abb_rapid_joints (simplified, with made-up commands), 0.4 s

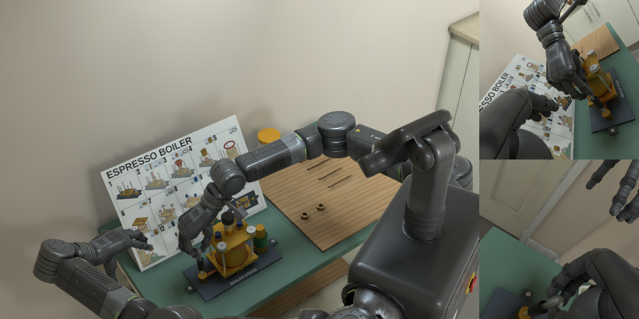R joints 80 22 -86 83 78 -51 0, 527 29 131, 0 0 -100, 48 88 0, 5, tips 13 37 123, 24 57 125, 5 57 124, -10 40 63, -21 39 56. L joints 78 23 -45 31 104 -98 -88, 596 195 208, -3 -28 -96, 10 95 -28, 96, tips 15 12 123, 21 -106 124, 4 -106 125, -13 -107 122, -28 -104 102. Torso joints 291. Base. Camera -147 727 1281, 45 -60 -66, -83 -56 -6
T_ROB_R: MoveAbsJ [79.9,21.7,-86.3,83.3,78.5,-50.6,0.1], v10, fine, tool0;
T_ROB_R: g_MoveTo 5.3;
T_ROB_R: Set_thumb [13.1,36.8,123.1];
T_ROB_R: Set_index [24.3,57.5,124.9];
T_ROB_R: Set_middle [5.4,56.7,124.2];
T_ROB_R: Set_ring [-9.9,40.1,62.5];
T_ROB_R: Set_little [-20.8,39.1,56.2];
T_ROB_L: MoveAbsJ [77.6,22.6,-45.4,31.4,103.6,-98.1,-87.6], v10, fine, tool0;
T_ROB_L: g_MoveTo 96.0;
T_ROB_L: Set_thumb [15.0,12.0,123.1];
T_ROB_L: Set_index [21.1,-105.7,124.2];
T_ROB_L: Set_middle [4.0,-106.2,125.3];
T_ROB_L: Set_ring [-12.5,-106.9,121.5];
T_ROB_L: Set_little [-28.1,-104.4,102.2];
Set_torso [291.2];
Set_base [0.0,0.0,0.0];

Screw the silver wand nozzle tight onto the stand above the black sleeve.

T_ROB_R: MoveAbsJ [80.2,22.0,-86.9,84.7,75.2,-50.7,6.2], v20, fine, tool0;
T_ROB_R: g_MoveTo 0.0;
T_ROB_R: Set_thumb [18.4,54.8,116.0];
T_ROB_R: Set_index [22.0,48.3,121.4];
T_ROB_R: Set_middle [5.2,47.8,120.3];
T_ROB_R: Set_ring [-9.9,40.5,58.6];
T_ROB_R: Set_little [-20.7,39.7,52.6];
T_ROB_L: MoveAbsJ [77.6,22.6,-45.4,31.2,103.6,-98.1,-87.6], v10, fine, tool0;
